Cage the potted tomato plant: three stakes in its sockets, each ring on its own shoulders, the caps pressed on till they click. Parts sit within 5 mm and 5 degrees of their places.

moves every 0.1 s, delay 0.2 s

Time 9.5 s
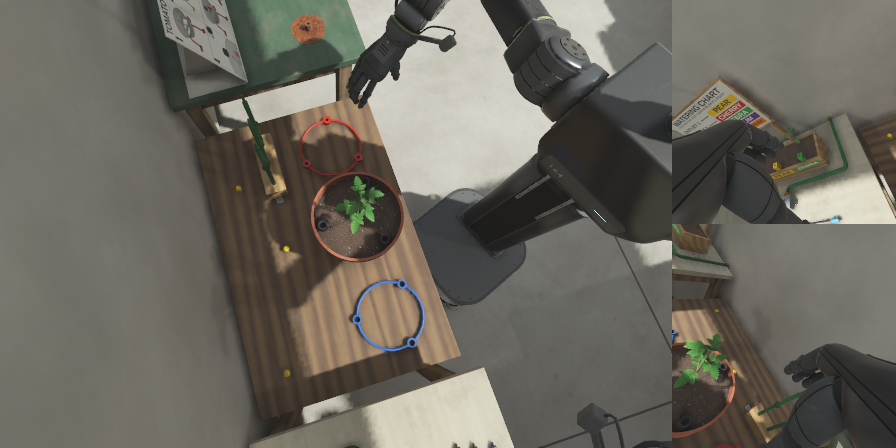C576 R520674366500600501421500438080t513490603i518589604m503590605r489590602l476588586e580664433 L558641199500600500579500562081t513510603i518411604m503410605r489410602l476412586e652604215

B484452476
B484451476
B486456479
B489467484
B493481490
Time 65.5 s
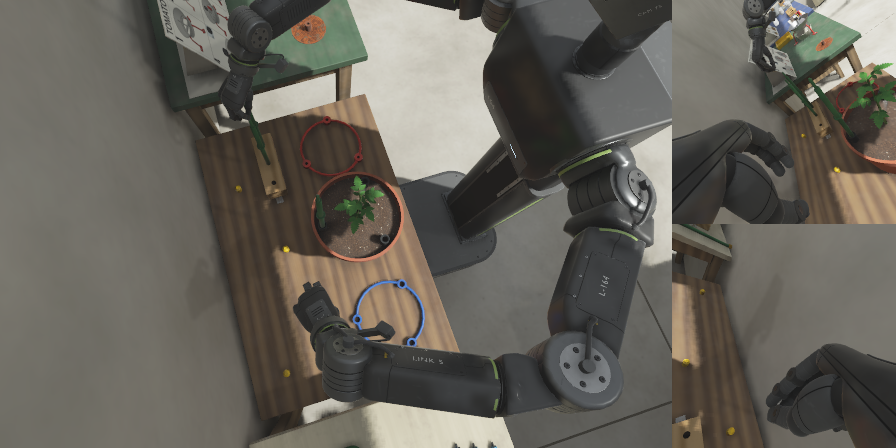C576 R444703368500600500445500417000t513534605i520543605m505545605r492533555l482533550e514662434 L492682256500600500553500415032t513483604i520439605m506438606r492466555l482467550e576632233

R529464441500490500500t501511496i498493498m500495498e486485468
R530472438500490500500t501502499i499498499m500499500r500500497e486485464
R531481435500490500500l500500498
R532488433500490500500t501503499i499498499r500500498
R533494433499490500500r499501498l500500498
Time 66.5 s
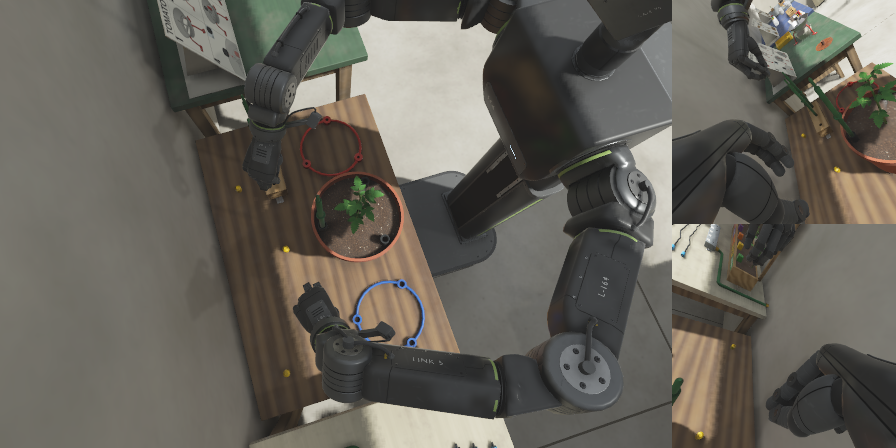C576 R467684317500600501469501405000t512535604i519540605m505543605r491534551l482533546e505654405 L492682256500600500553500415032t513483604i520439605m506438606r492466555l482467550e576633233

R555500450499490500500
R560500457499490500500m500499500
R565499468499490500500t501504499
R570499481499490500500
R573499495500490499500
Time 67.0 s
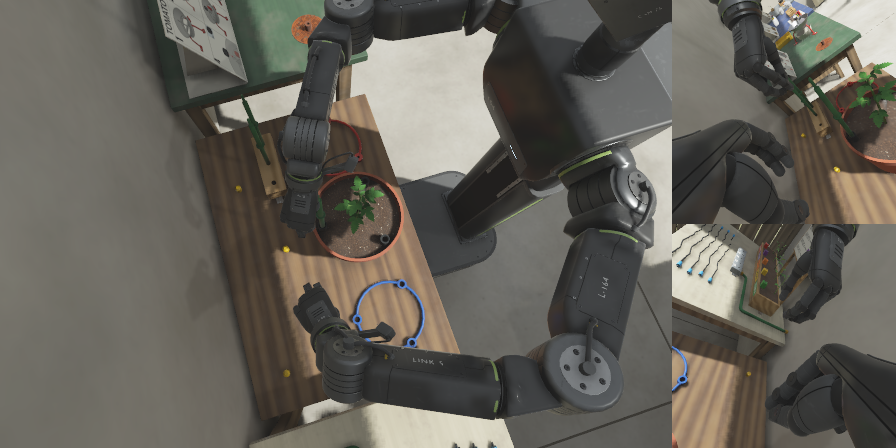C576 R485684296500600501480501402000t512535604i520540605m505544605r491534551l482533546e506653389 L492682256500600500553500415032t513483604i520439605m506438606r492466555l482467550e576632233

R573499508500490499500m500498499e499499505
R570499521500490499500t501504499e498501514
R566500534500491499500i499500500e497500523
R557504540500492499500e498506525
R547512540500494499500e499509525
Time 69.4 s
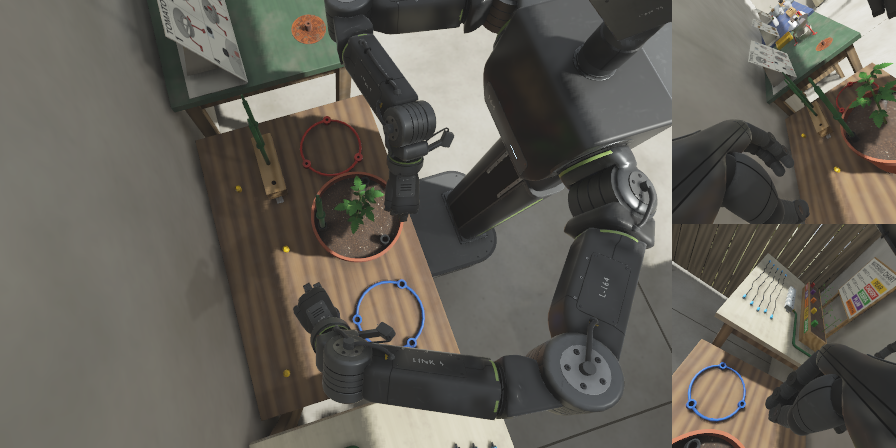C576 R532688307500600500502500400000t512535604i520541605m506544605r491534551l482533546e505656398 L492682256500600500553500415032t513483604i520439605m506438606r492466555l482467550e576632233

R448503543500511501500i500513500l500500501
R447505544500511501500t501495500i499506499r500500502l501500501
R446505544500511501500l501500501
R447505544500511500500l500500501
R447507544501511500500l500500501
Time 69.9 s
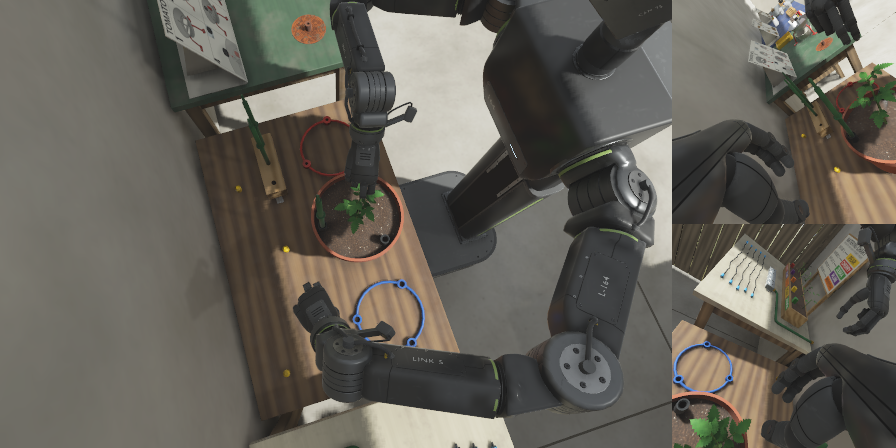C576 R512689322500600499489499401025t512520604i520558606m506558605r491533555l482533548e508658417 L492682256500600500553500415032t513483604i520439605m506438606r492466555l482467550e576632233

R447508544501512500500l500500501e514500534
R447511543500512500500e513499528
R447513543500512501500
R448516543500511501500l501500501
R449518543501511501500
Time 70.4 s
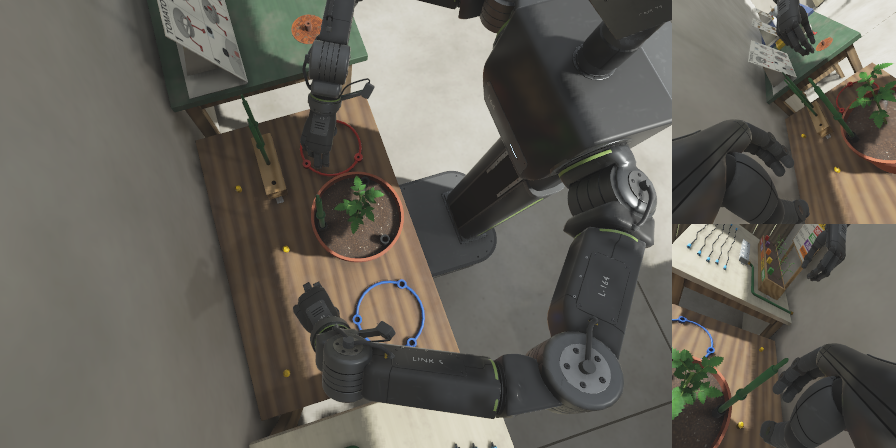C576 R490692340501600499473499404026t513520604i520559605m506559605r491533555l482533549e513658433 L492682256500600500553500415032t513483604i520439605m506438606r492466555l482467550e576632233

R449520542500511501500
R449521541500512501500
R449521541500512501500
R450521541501512500500
R450521542501511500500
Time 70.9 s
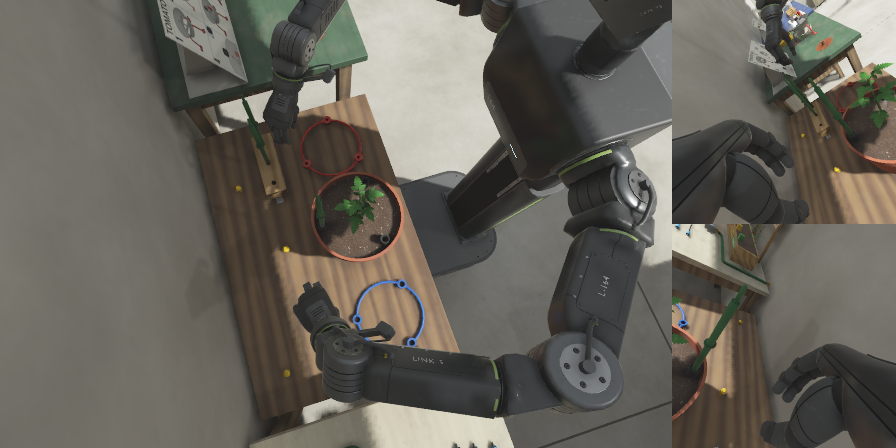C576 R469700356500600499458499409026t513520604i520559605m506559605r492533556l482533550e518660440 L492682256500600500553500415032t513483604i520439605m506438606r492466555l482467550e576632233

R450521541501511501500
R450522541500511501500e495506490
R452524538500511501500e493506486
R463529530500509501500
R475531520
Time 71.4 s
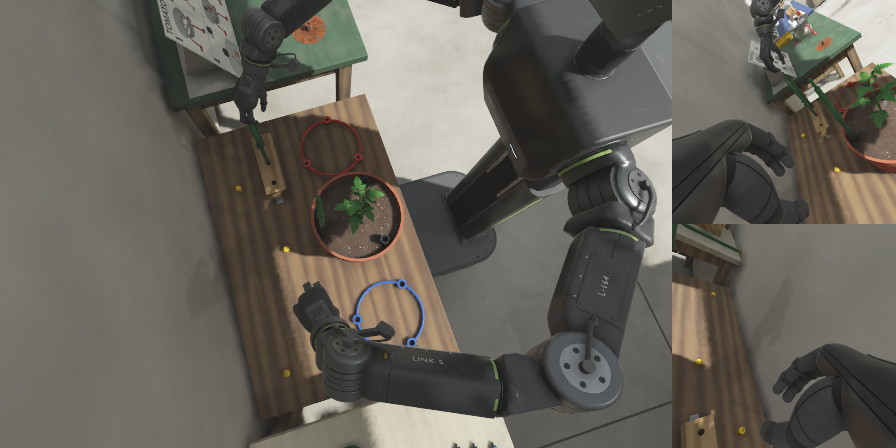C576 R448709373501600499445500417026t513520604i520559605m506559605r492533556l482533550e518663440 L492682256500600500553500415032t513483604i520439605m506438606r492466555l482467550e576632233

R488524510501503501500
R496514504
hold
hold
hold
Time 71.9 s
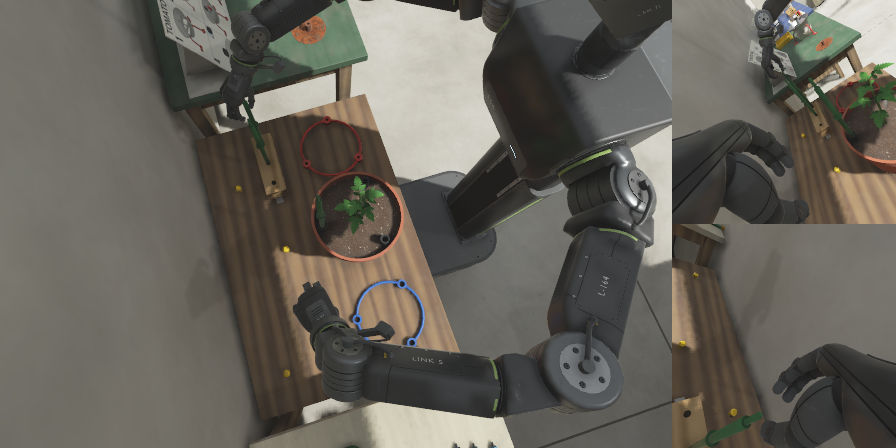C576 R439718380500600500439500420026t513520604i520559605m506559605r492533556l482533550e517667436 L492682256500600500553500415032t513483604i520439605m506438606r492466555l482467550e576632233

R501499500
R501506500
R501518500
R501530499
R502539499500501500500
R501541499t500505500i500495500m500496500
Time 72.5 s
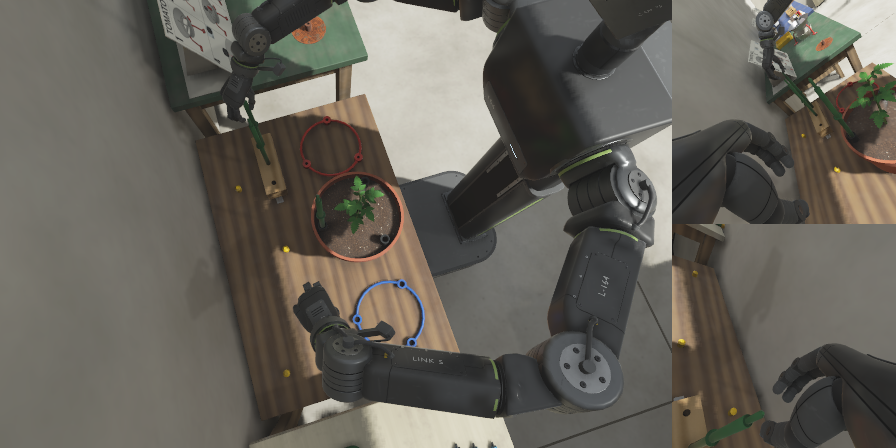C576 R439721380500600500439500421026t513520604i520559605m506559605r492533556l482533550e517668435 L492682256500600500553500415032t513483604i520439605m506438606r492466555l482467550e576632233

R502540500
R502532500i500495500m500496500
R502519500t500504500i500495500m500496500
Ri500495500m500496500
Rt500504500i500495500m500496500
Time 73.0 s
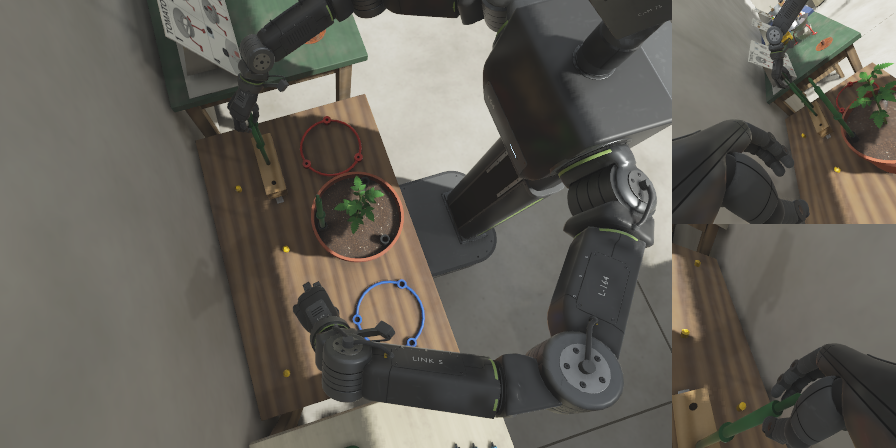C576 R439736380500600500439500421017t513524604i520554605m506555605r492533556l482533550e517675431 L492682256500600500553500415032t513483604i520439605m506438606r492466555l482467550e576632233

Rt500504500i500494500m500496500
Rt500499500i500494500m500496500
Rt500504499i500498499m500499500
Rt501510497i499498498m499498499r500501498l500500499
Rt501515495i499497498m499497498r500500497l500500498
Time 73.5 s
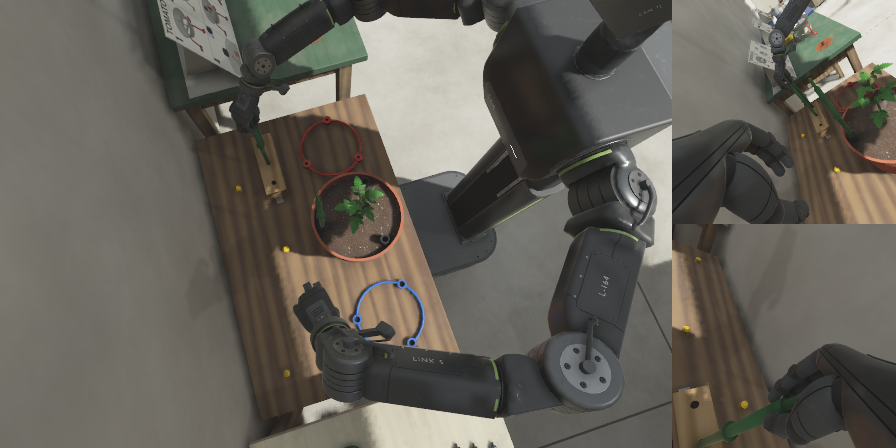C576 R439738379500600500439500421009t513526605i520547606m506550605r492533556l482533550e517676430 L492682256500600500553500415032t513483604i520439605m506438606r492466555l482467550e576632233

Rt501513496
Ri498493498m500494498r500500498l501500498
R502499499t501510497m500493497r500500498l501500498
Rr500500498
Rr500500498l500500498
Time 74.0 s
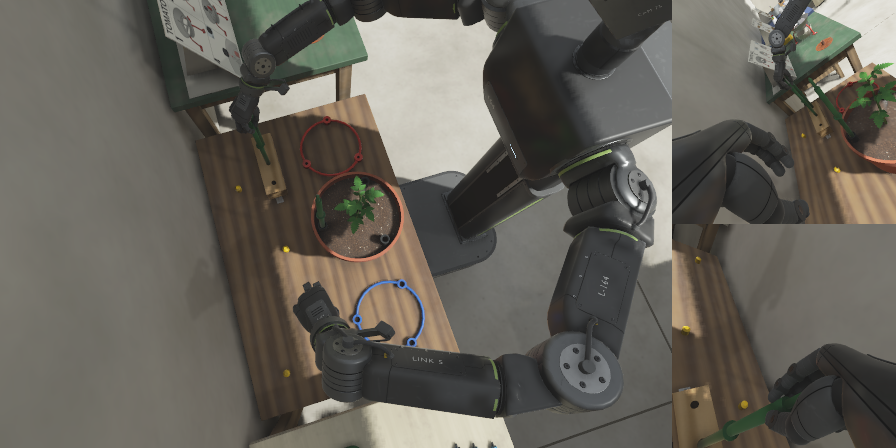C576 R439738379500600500439500421007t513529604i520547605m505551605r492533553l482533548e517676430 L492682256500600500553500415032t513483604i520439605m506438606r492466555l482467550e576632233

Rt500509497i499496498m500495498r500500498l500500498
Rt500507498m500496498r500500498
Rr500501498l500501498
R501496500
R501482500
R501466500e499482509
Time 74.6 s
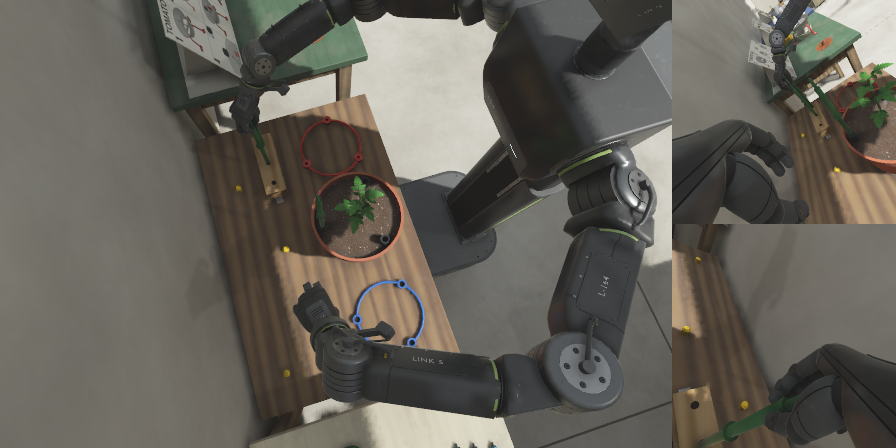C576 R439738379500600500439500421007t513528604i520547605m505550605r492534549l482534544e517676430 L492682256500600500553500415032t513483604i520439605m506438606r492466555l482467550e576632233

R502447499r500501499
R503435497
R507431488500498500500t500510497m500495498l500501499
R512432478500496500500t501511497i499495499m500494498r499501499
R517438466500493500500i499495498
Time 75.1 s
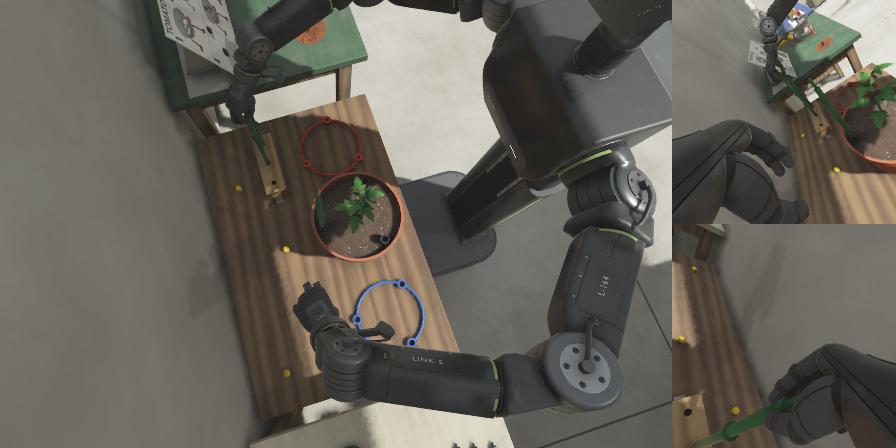C576 R439722379500600500439500421007t513528604i520547605m505550605r492535548l482534543e516669434 L492682256500600500553500415032t513483604i520439605m506438606r492466555l482467550e576632233

R521444456500492500500m500494497
R524448450500491500500i499494498e488481483
R525451448500491500500t500511496e487481479
R527455445500490499500e487481475
R528460443500490499500
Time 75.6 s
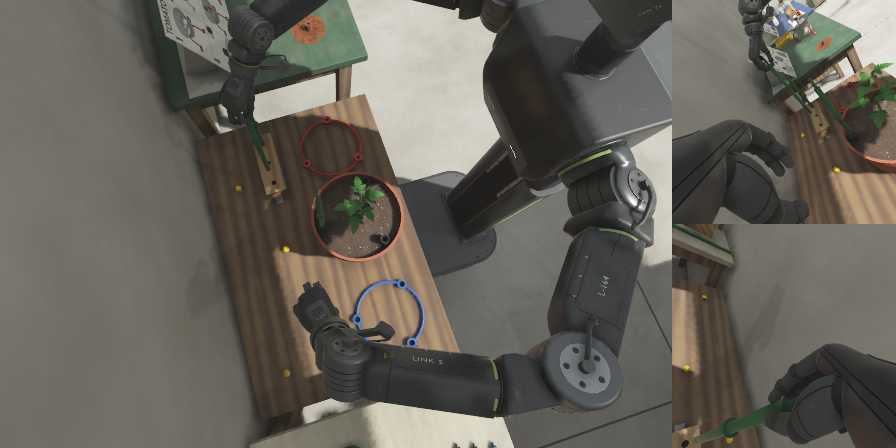C576 R446698363499600500446500416007t513529604i520547605m505550605r491536547l482535543e514660433 L492682256500600500553500415032t513483604i520439605m506438606r492466555l482467550e576632233

R530468439500490499500
R531476436500490500500
R532485434499490500500
R532491433499491500500e489494455
R533496433499491500500
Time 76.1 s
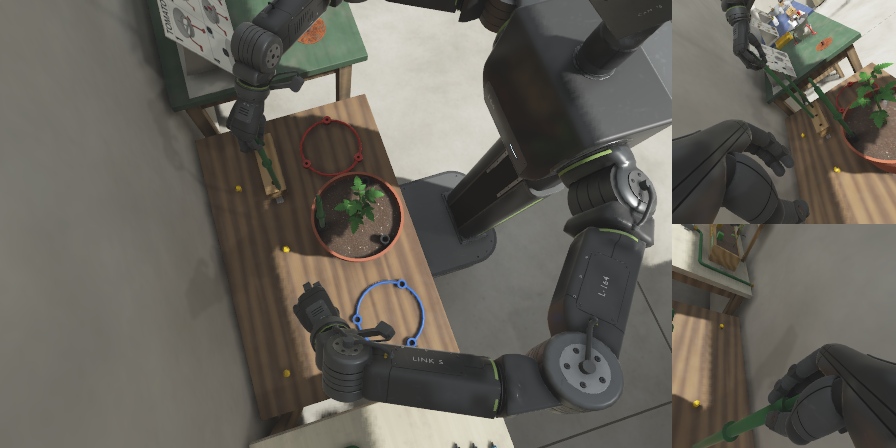C576 R457685339500600500459500409006t512529604i520547605m505550605r491536547l482535543e509654422 L492682256500600500553500415032t513483604i520439605m506438606r492466555l482467550e576632233

R535498434500491500500
R538499436500490500500
R542499439500490501500
R547499443499490501500
R552499447499491500500e502497461
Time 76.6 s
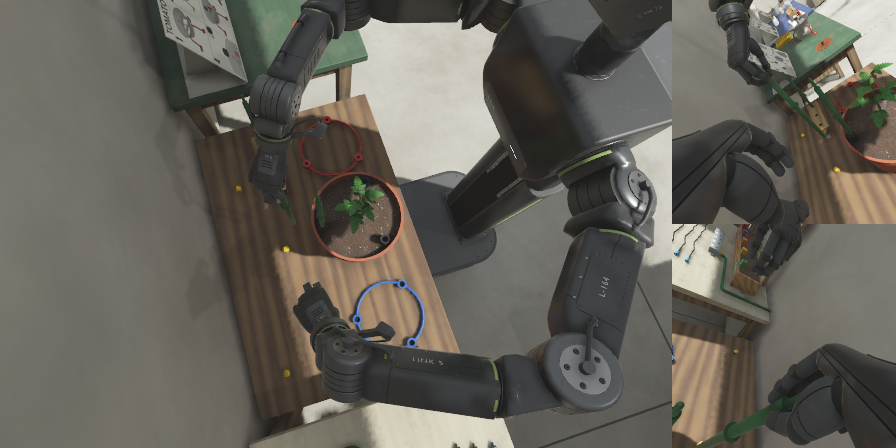C576 R471683312500600501471501404006t512529604i520547605m505550605r491536547l482535543e505652404 L492682256500600500553500415032t513483604i520439605m506438606r492466555l482467550e576632233

R557499453499491500500
R562499461499491500500
R568499474500490500500
R572499487500490500500
R573499502500490500500e500500500
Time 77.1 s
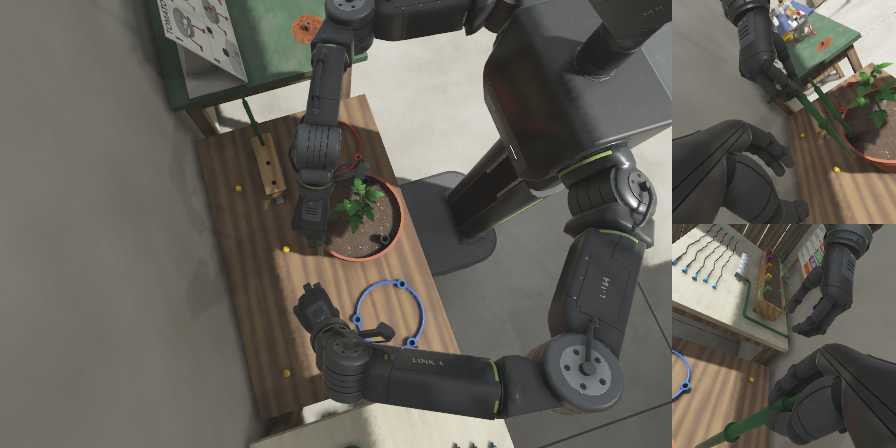C576 R492684291499600500484500401006t512529604i520547605m505550605r491536547l482535543e506651388 L492682256500600500553500415032t513483604i520439605m506438606r492466555l482467550e576632233

R573499515499490499500e499500508
R568499529500490499500e497499518
R562501538500490499500e497501525 Le498504501
R552508541500492499500
R541513536
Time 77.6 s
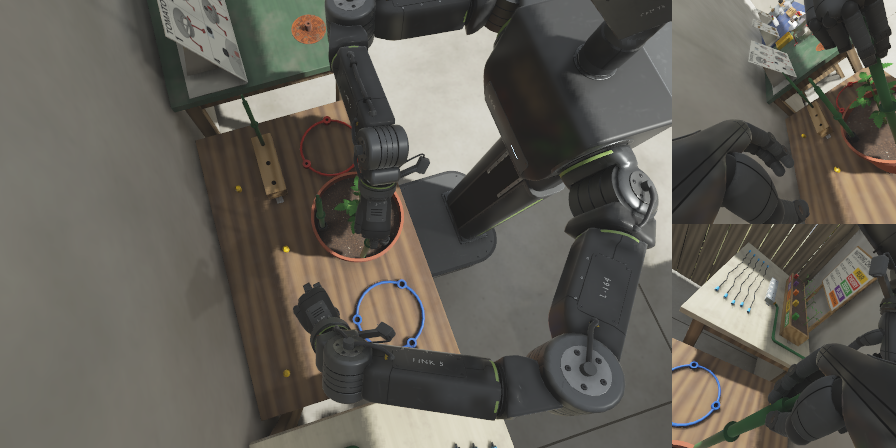C576 R521683294499600499497499400006t512529604i520547605m505550605r491536547l482535543e506651389 L492682256500600500553500415032t513483604i520439605m506438606r492466555l482467550e576632233

R526513525501497499500
R514508514
hold
hold
hold
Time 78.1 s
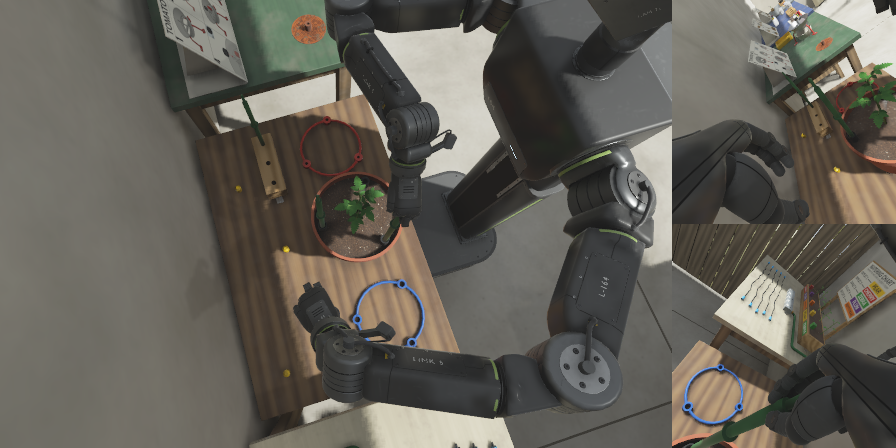C576 R534687304499600500504500400006t512529604i520547605m505550605r491536547l482535543e505653397 L492682256500600500553500415032t513483604i520439605m506438606r492466555l482467550e576633233

hold
hold
R500499502
R500499503
hold
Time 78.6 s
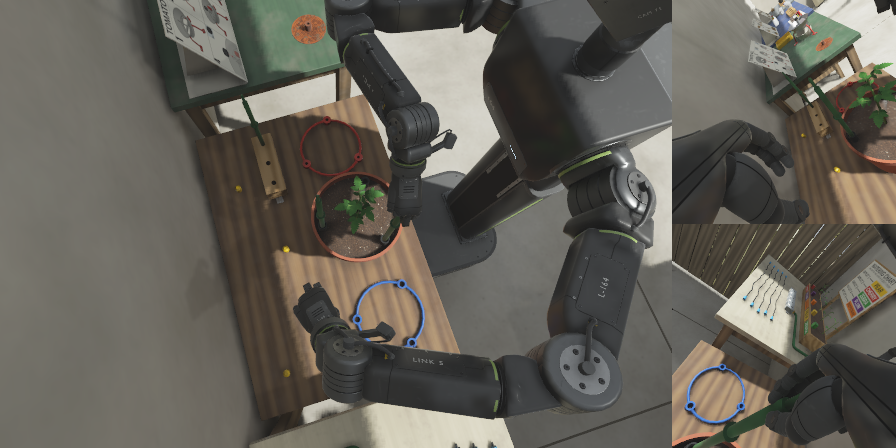C576 R534687305500600500504500400006t512529604i520547605m505550605r491536547l482535543e505654397 L492682256500600500553500415032t513483604i520439605m506438606r492466555l482467550e576633233

hold
hold
Rt502511497m500493497
hold
hold
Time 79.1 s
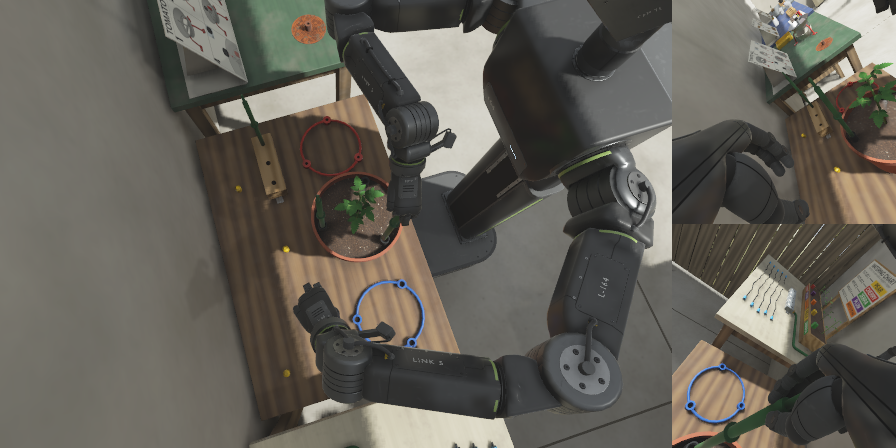C576 R534687305500600500504500400006t512529604i520547605m505550605r491536547l482535543e505654397 L492682256500600500553500415032t513483604i520439605m506438606r492466555l482467550e576633233

R501509503499500499500t501509497i499496498m500494498
R501518505t500507498m500495498
R501524505499500499500
R501524504
R501519502t500509497i499497499
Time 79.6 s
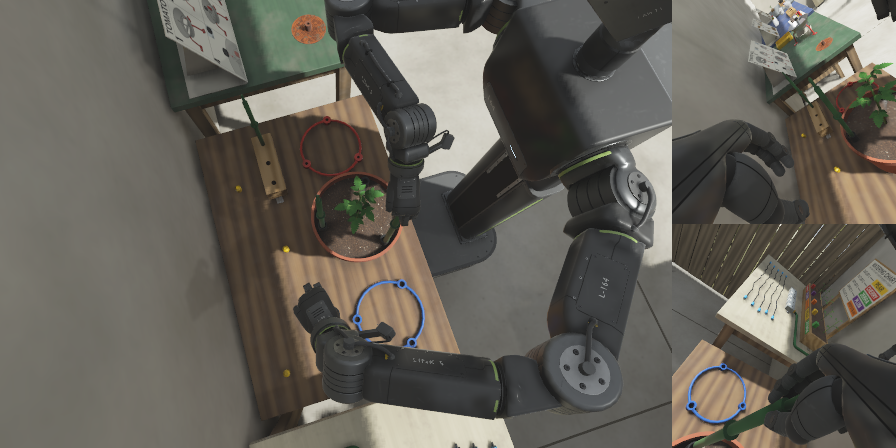C576 R534691306501600500504500400007t513528604i520547605m506550605r491536547l482535543e505655398 L492682256500600500553500415032t513483604i520439605m506438606r492466555l482467550e576633233

Rt500510497m499495498
Rt499505498
Rt499503499m500499500
Rt499503499i500498500m500499500
Rt499504499m500498500
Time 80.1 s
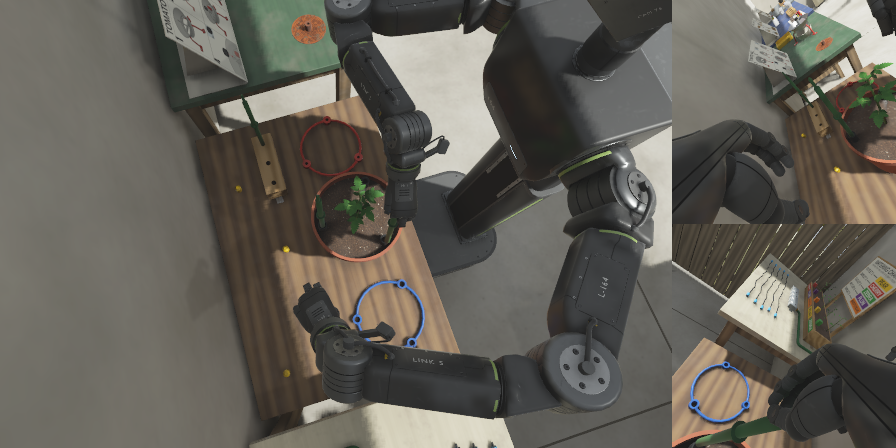C576 R534696306501600499504499400000t514534603i519544604m505547603r491536547l482535543e506660399 L492682256500600500553500415032t513483604i520439605m506438606r492466555l482467550e576633233

R501506502t499506498i500497499
R501517502
R501527501t499506498i499496499m500497499
R501534501t499506498
R501532501
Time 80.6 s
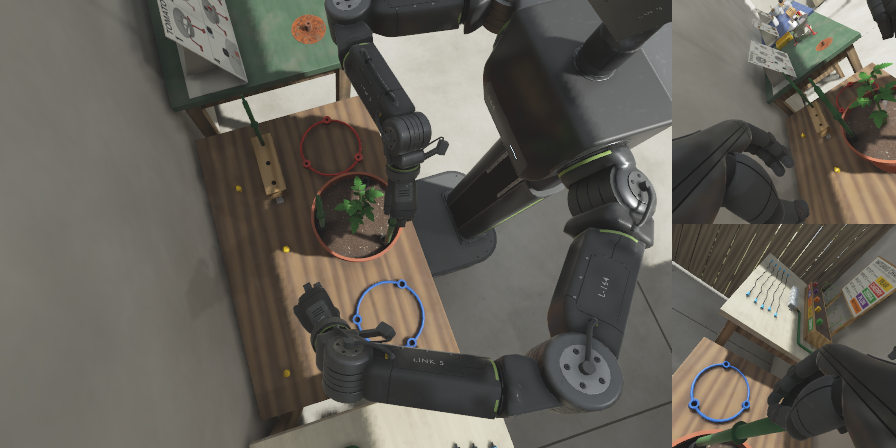C576 R534698306501600499504499400000t516535603i520544604m505545603r491536545l481535542e506661399 L492682256500600500553500415032t513483604i520439605m506438606r492466555l482467550e576633233

R501520501t500506498i499495498m500498500
R501510502t500504499i500497499m499500500r500500501l500500501
R501504502t500496501i500504500m500506501r501499503l501499503
R501502502t499487502i501512501m500513502r501498507l501498505
R501501501t499484502i501514501m501513502r500499504l501498505
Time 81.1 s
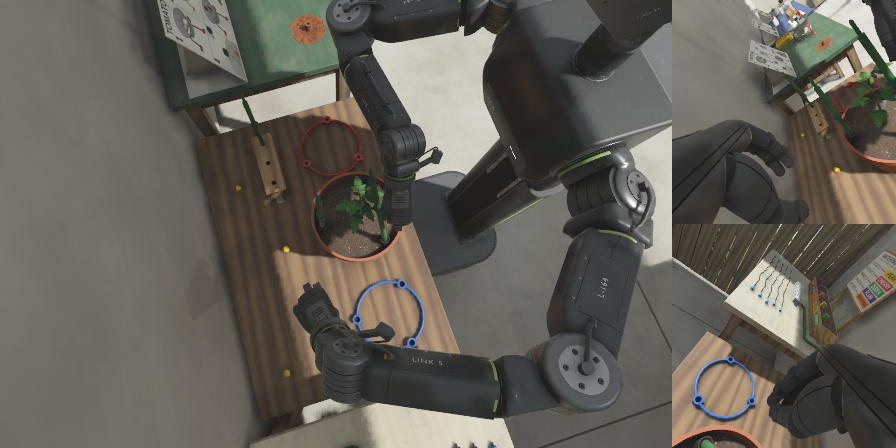C576 R534708306501600499504499400000t513536603i520543605m505544603r491536547l481535543e507667400 L492682256500600500553500415032t513483604i520439605m506438606r492466555l482467550e576633233

Ri500511500l500499502
Rt500494500m500504500r500500502l500500501
Rl500500502
hold
R501497502t500498500i500502500m500501500r500500502 L502499502t500502500i500498500m500498499
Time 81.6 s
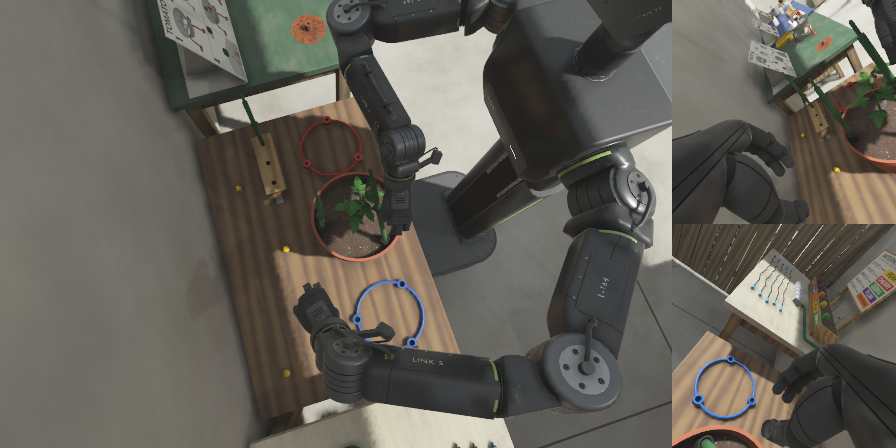C576 R534709306501600499504499400025t512521605i520558605m505558605r492534553l482533548e507667400 L492682256500600500553500415032t513483604i520439605m506438606r492466555l482467550e576633233

R502484502t500494500i500505500m500505500 L504500505503497498500
R502467503t500495500e496479500 L506502509506494495500m500498500
R503448504e495468498 L509505514510491492500
R503436506e495460499 L512506518513489489500
R501431512500503499500e496460506 L514507520515487488500
R497434521500506497500e498463517 L514507521516486487500
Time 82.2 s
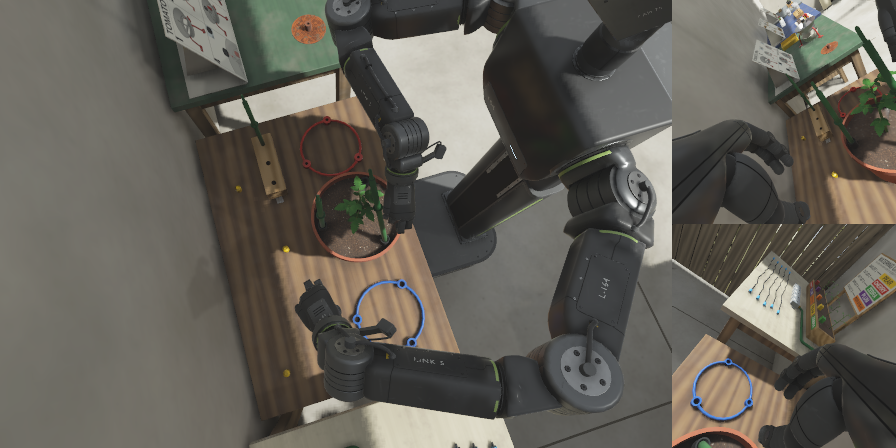C576 R534701306501600499504499400035t512516604i520563605m505563605r492534555l482533550e506662400 L493683258504600505557502418036t513485604i520437605m506436605r492466555l482467550e577633232

R488449536498512494500 L514508522516486487500
R480468549497517491500 L515508522516486487500
R474485558497520489500 L515509522516487487500
R472495562497522488500 L515508522516487487500
R471500563497523488500 L515509521516486487500
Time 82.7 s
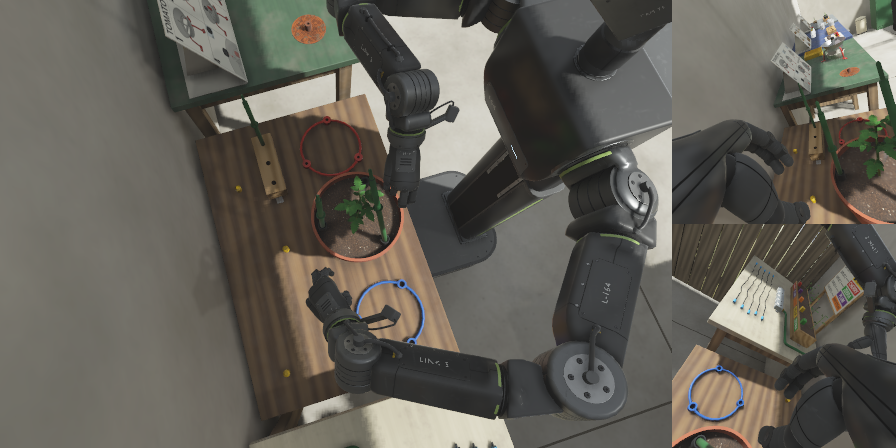C576 R531677315505600497493497400035t512515604i520564605m505564605r492534556l482533550e506650410 L499686266518594529572507431036t513485604i520437605m506436605r492466555l482467550e580636230

R471502563496523489500 L515509521516486487500
R471502562496523489500 L515509520517486488500
R472502562497523489500 L516509520517486488500
R472502562497523488500 L516509520516486487500
R472503561497522489500 L516509521516486487500
